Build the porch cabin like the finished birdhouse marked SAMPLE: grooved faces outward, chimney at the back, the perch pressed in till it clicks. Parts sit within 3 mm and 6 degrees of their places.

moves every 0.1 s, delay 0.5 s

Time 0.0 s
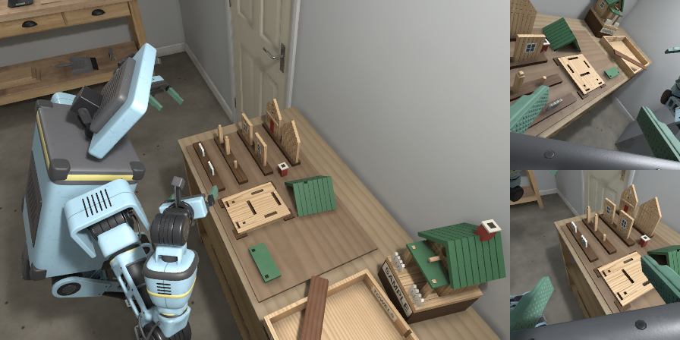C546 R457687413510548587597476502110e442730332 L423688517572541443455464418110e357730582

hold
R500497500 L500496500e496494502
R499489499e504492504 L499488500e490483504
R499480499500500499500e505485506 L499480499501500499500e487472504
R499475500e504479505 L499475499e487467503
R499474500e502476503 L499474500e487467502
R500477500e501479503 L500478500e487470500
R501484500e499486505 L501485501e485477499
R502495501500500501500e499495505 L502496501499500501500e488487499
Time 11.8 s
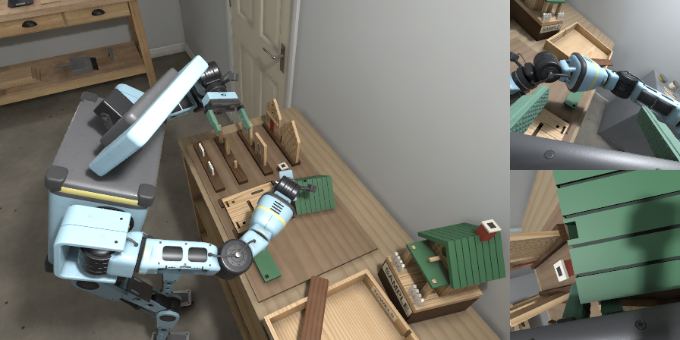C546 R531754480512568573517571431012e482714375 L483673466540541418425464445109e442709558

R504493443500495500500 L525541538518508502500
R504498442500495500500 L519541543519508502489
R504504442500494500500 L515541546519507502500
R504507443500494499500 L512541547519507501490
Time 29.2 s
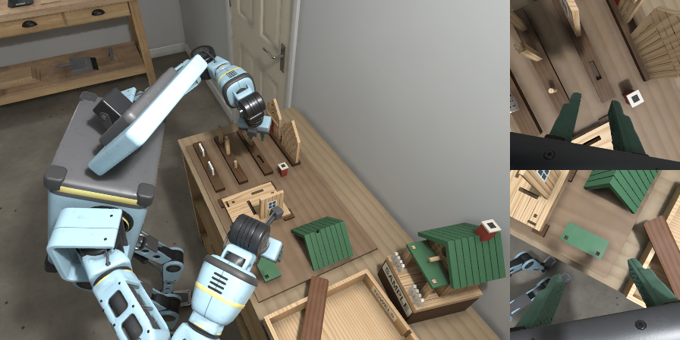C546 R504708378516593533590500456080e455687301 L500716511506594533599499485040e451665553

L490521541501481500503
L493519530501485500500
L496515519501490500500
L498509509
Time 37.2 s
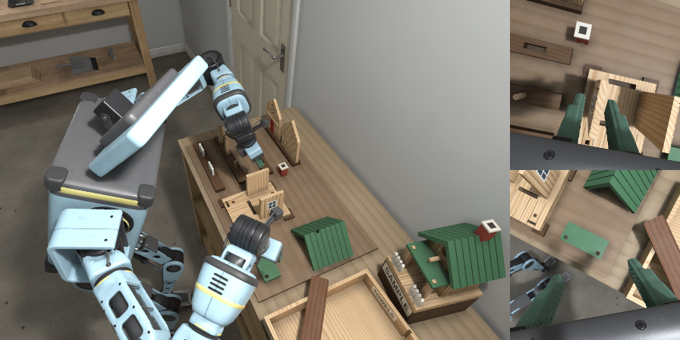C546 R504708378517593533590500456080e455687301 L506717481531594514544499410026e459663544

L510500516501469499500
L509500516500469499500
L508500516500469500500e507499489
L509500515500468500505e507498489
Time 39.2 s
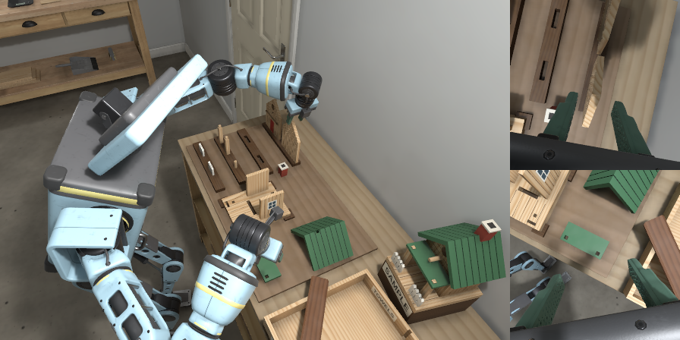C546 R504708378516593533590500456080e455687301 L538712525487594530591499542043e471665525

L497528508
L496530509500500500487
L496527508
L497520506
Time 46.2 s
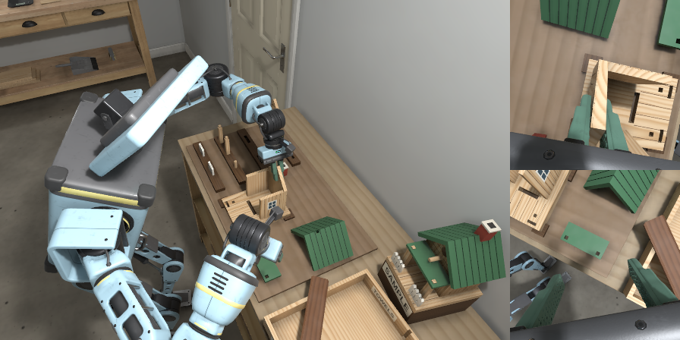C546 R504708378516593533590500456080e455687301 L521727463515593467409500459012e465677540

hold
L500500500500500500514
hold
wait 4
L499492502501500500500
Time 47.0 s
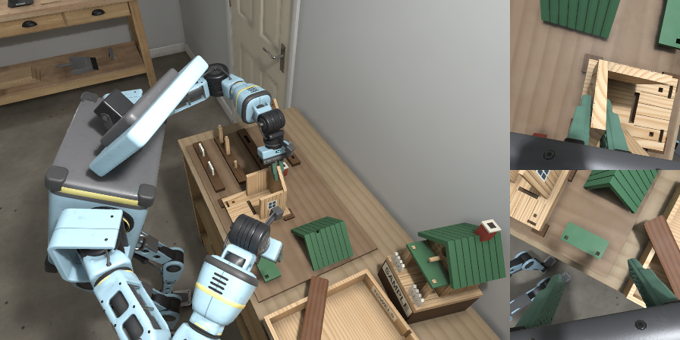C546 R504708378516593533590500456080e455687301 L521727463515593467409500459021e465677540

L497483506
L495470511
L494463517
L495466531
L497478545500500501503
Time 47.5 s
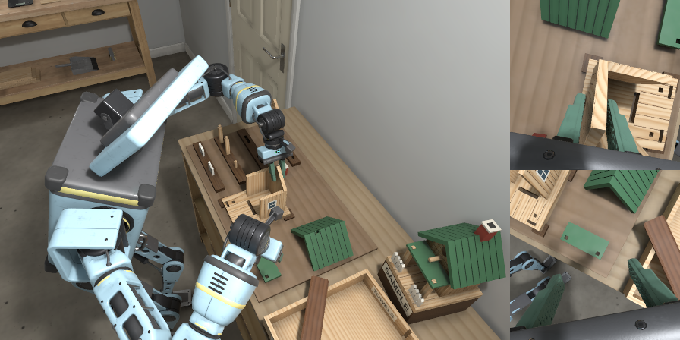C546 R504708378516593533590500456080e455687301 L520726463515594468409500459026e465676540

L499490554
L500497558e474502525
L500500559
L500500558500500500505
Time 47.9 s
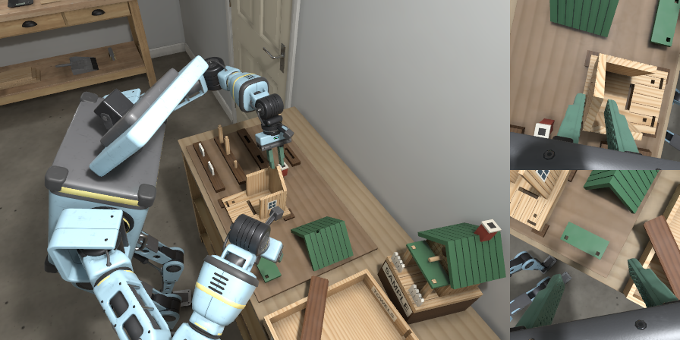C546 R504708378516593534590500456080e455687301 L518712471515594468409501459026e460671545

L500501558
L500500558500500500503
L500500558
L500500558501500500503
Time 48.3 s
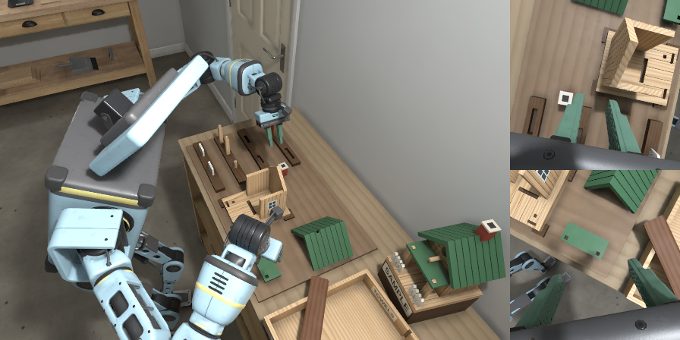C546 R504708378517593533590500456080e455687301 L518709496515593468409500459029e449672556

L500500558e488499507
L500500558
L500500558
L500500557
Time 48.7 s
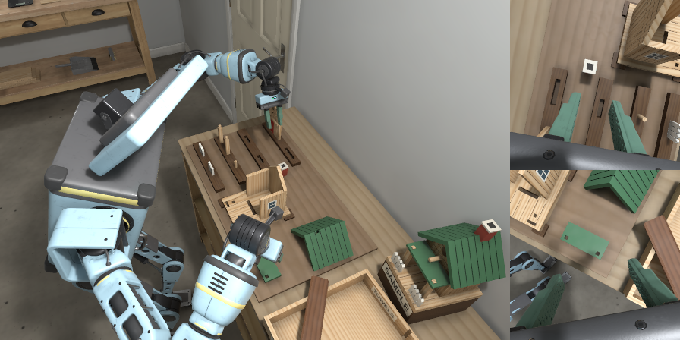C546 R504708378516593533590500456080e455687301 L519709521515593467409500459037e441675563

L500501553
L500502546500500500503
L500508531
L500513517
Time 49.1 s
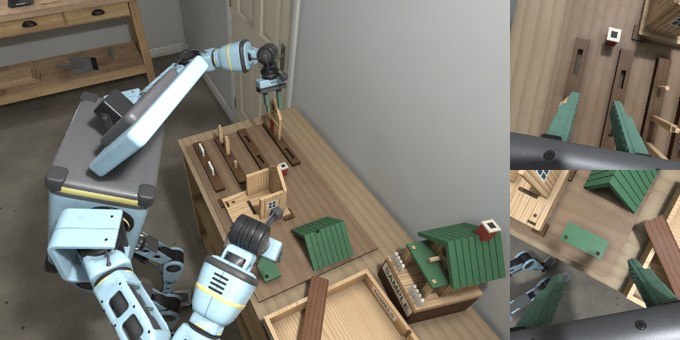C546 R504708378517593533590500456080e455687301 L519709546515593468409500459040e437675565

L501510506
L500504502
hold
L500500500
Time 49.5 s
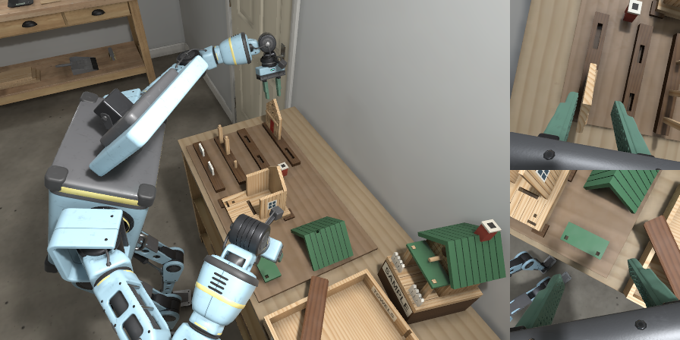C546 R504708378517593533590500456080e455687301 L519711565515593467409500459043e439676564

L501501499
L502508497
L503516494500500499492
L504523492
L504527491500500500491
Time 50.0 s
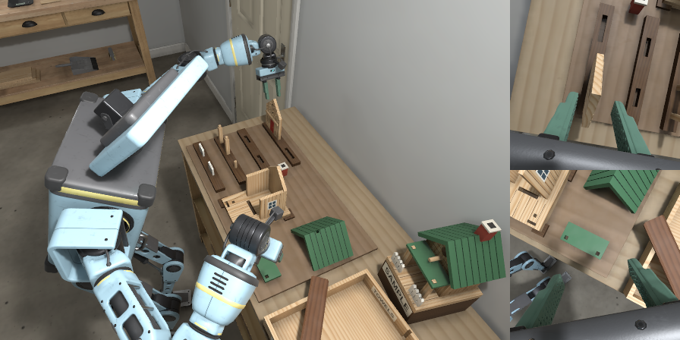C546 R504708378516593533590500456080e455687301 L519713567515593468409501459043e439677564

L504524492500500500500
L503517494
L502508497e499499500
hold
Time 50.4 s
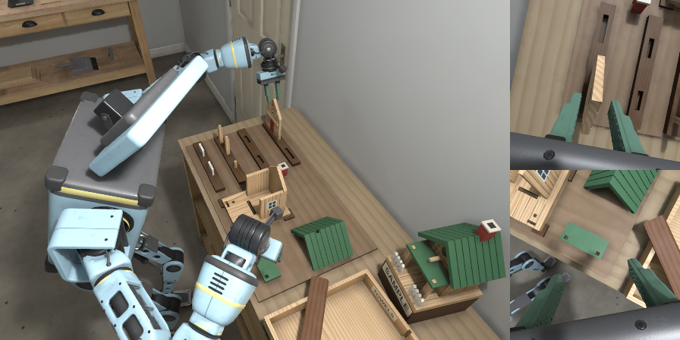C546 R504708378516593533590500456080e455687301 L521719565516593468409501459035e438679565

hold
L500500500500500500474
hold
hold
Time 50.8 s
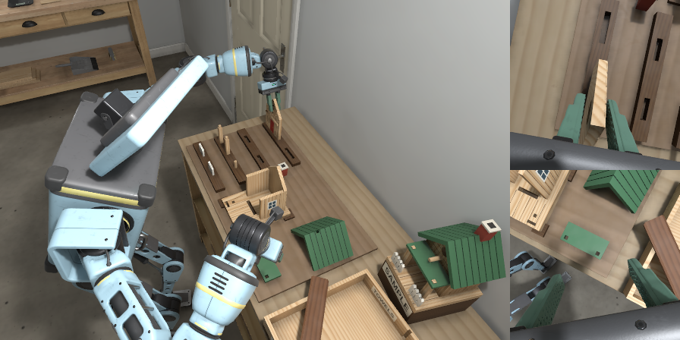C546 R504708378516593533590500456080e455687301 L522727562516593468409501459026e439682565

hold
hold
hold
L500491500
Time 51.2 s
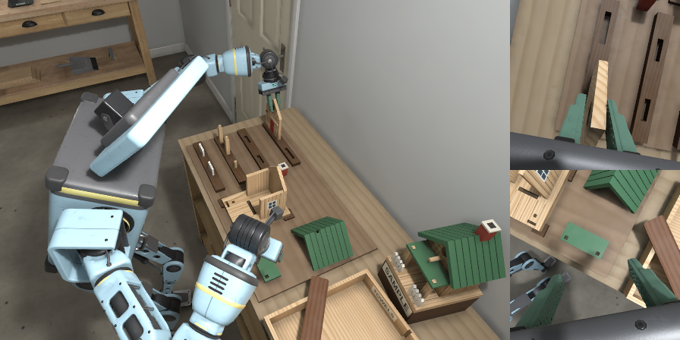C546 R504708378516593533590500456080e455687301 L522727562516593468409502458012e439681565

L499481499
L493470497
L483464495
L469464491
L457468485
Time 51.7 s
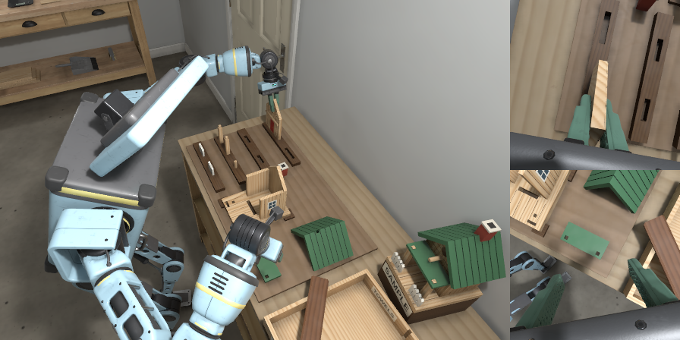C546 R504708378516593533590500456080e455688301 L522726562516593468409501459012e439681565

L454472477
L457476468
L465484457
L473491449
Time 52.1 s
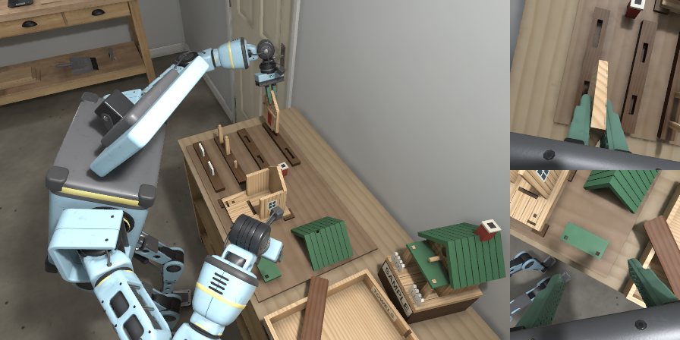C546 R505708378516593533590500456080e455687301 L515712560516593468409502459012e432677568

L480495444
L485498442e502496500
L486500440e508494498
L486500440e513493496
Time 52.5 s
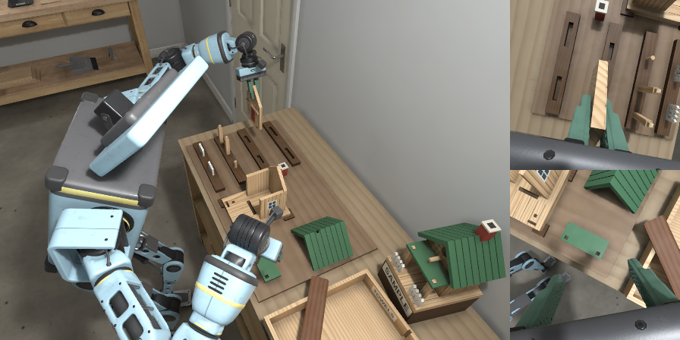C546 R504708378516593533590500456080e455687301 L496702547516593468409502458012e417677574

L486501441e518493495
L486499440e522491491
L486500440e526489490
L486500440e531487487
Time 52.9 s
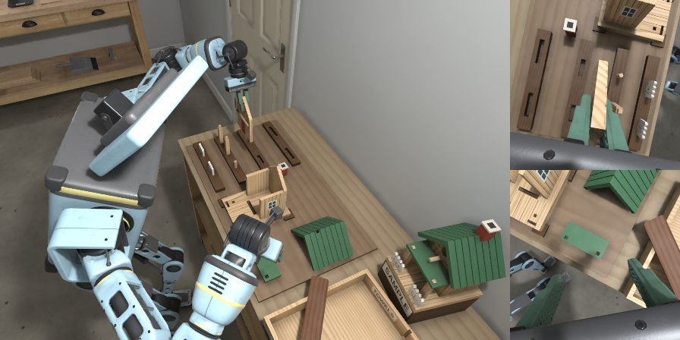C546 R504708378517593533590500456080e455687301 L488701523516594469409502459012e416676574

L488501441e536485482
L491503441e539483478
L499509442
L509516445
